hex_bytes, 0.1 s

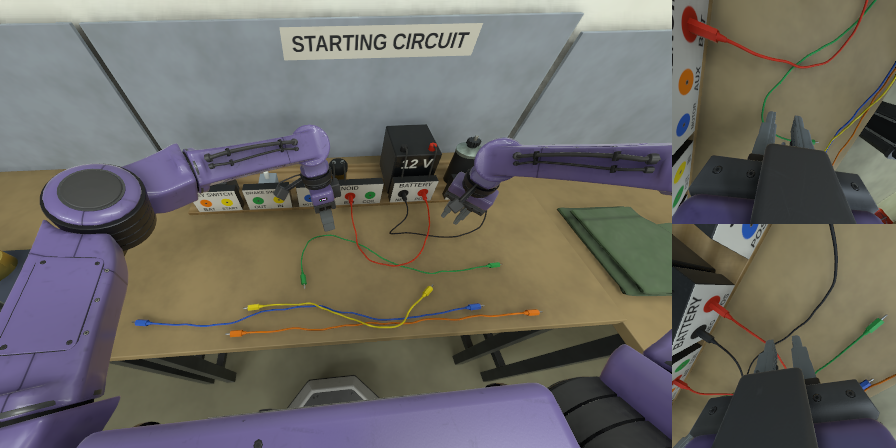R 310 512 419, -3 99 14, 80 11 -59, 24. L -22 512 396, 15 97 -18, 23 -21 -95, 24. Base. Head -5 53. Camera 1488, 0 80 61, 100 0 0

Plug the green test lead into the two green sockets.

7F98788017DB80C89FBF17CD85681D8147BB944BE8800800800800800
